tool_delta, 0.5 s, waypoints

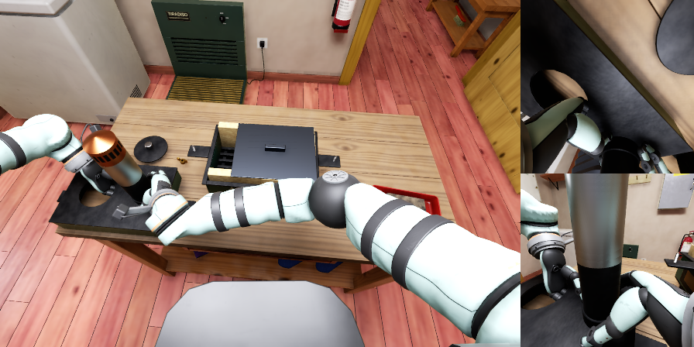R -278 532 270, -70 71 8, 9 -3 100, 74, tips 12 -4 105, 20 82 105, 6 83 105. L -318 546 288, 94 29 -17, 34 -86 39, 0, tips 7 -40 100, 20 -44 104, 9 -48 107. Base. Camera 601, 0 85 52, 100 0 0

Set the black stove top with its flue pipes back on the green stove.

R499500501500500500484t500508500i500489500m500493500 L501500500501501500501t516472480i496516491m496514493 B500500500
